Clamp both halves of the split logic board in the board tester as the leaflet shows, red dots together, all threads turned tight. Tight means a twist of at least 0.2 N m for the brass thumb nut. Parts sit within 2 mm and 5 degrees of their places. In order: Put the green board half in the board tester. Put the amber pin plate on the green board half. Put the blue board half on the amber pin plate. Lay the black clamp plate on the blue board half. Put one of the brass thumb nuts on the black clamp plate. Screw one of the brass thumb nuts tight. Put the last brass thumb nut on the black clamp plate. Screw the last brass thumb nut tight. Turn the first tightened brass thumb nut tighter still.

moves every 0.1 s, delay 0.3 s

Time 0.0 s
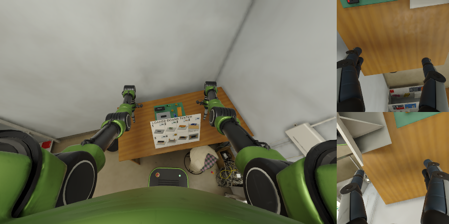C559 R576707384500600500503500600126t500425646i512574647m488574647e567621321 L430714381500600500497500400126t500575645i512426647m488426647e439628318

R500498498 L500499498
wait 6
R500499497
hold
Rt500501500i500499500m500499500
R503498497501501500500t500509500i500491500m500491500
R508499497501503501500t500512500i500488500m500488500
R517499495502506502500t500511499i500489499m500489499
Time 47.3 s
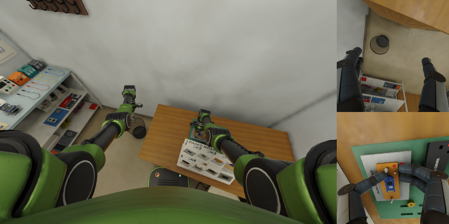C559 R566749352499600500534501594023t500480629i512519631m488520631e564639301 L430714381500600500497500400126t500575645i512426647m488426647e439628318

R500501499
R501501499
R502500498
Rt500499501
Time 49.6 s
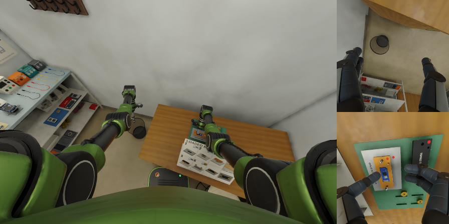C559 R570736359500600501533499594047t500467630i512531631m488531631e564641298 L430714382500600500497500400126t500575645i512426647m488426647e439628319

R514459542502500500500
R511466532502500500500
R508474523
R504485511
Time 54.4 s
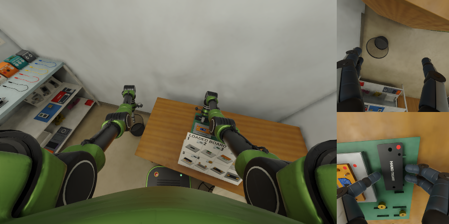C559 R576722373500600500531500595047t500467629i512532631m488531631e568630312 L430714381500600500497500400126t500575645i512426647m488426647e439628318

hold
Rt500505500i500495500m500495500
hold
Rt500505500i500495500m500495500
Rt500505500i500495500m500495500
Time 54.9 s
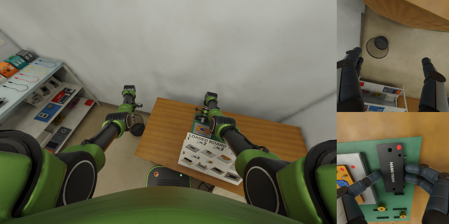C559 R576723373500600500531500595046t500468629i512531631m488530631e568629313 L430714381500600500497500400126t500575645i512426647m488426647e439628318

Rt500499500i500495500m500499500
Rt500502499i500498499m500498499
Rt500503499i500499499m500498499
Rt500505499i500498499m500497499
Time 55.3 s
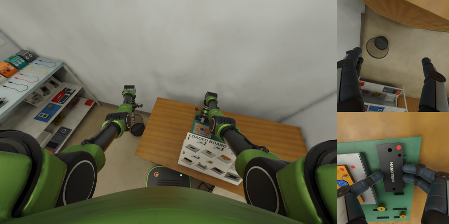C559 R576723374500600500531500595036t500473630i512525631m488526631e568629313 L430714381500600500497500400126t500575645i512426647m488426647e439628318

hold
Rt500504498i500497499m500497499
Rt500505498m500496499
Ri500496499
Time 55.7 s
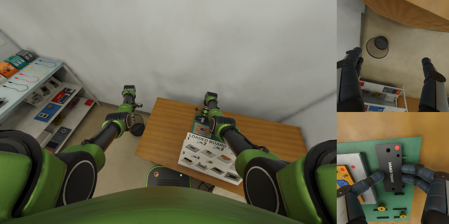C559 R576723373500600500531500595033t500474629i512524630m488524630e568629313 L430714382500600500497500400126t500575645i512426647m488426647e439628318

Rt500506498
Rt500507497m500495499
R500499499i500495499
R500499500
R501499501t500509496m500494498
R501499502
R501499502t500510496i500494498m500493498
R501499501
R501499500
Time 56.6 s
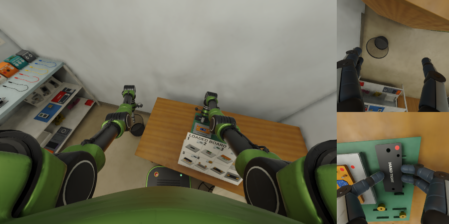C559 R576723374500600500531500595033t500474629i512524630m488524630e568628315 L430714382500600500497500400126t500575645i512426647m488426647e439628318

hold
R500499499t500506498i500496499m500496499
Rt500499500i500499500m500499500
Rt500498500i500502500m500502500
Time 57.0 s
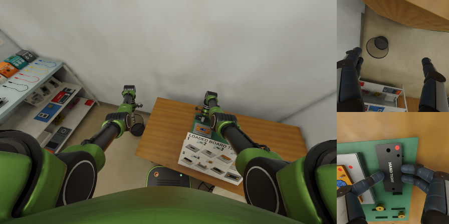C559 R576723375500600500531500595033t500474629i512524630m488524630e569626316 L430714382500600500497500400126t500575645i512426647m488426647e439628318

Rt500497500i500503500m500503500
Rt500496500i500505500m500505500
hold
hold
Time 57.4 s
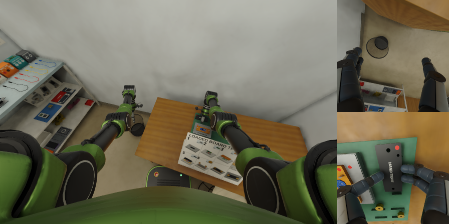C559 R576723375500600500531500595034t500473629i512524630m488524630e569625317 L430714382500600500497500400126t500575645i512426647m488426647e439628318

hold
hold
hold
hold
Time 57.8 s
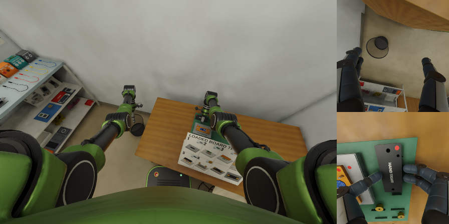C559 R576723375500600500531500595042t500470629i512528630m488528630e569625316 L430714381500600500497500400126t500575645i512426647m488426647e439628318

R500498497
R500497497
hold
Ri500501500m500501500
hold
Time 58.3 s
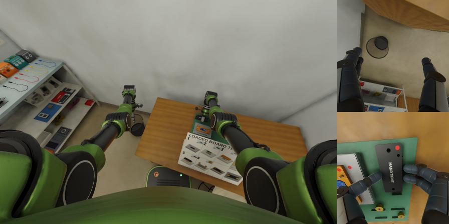C559 R576723375500600500531500595042t500470629i512529630m488529630e569626316 L430714381500600500497500400126t500575645i512426647m488426647e439628318

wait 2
Rt500504500i500496500m500496500
Ri500495500m500495500
Rt500504500m500495500
Rt500504500i500495500m500495500
R499498498t500504500i500495500m500495500
